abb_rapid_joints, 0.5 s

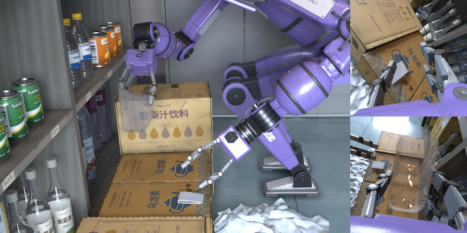R joints 88 12 -50 98 -135 69 -10, 508 349 468, 1 72 -70, 100 -1 0, 73. L joints -19 31 16 113 -67 -9 -4, 317 514 305, 78 26 -57, 63 -30 72, 61. Torso joints 24. Camera 197 1631 916, 14 -92 -36, -99 -13 -6
T_ROB_R: MoveAbsJ [88.0,12.0,-49.7,98.3,-135.1,69.0,-9.8], vmax, fine, tool0;
T_ROB_R: g_MoveTo 73.5;
T_ROB_L: MoveAbsJ [-19.5,31.2,16.4,112.7,-66.8,-8.7,-4.1], vmax, fine, tool0;
T_ROB_L: g_MoveTo 61.5;
Set_torso [23.7];

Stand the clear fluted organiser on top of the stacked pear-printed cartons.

T_ROB_R: MoveAbsJ [85.7,24.3,-43.5,116.6,-125.2,77.0,-9.2], vmax, fine, tool0;
T_ROB_R: g_MoveTo 63.7;
T_ROB_L: MoveAbsJ [-9.1,18.7,33.4,103.6,-72.8,24.8,-25.3], vmax, fine, tool0;
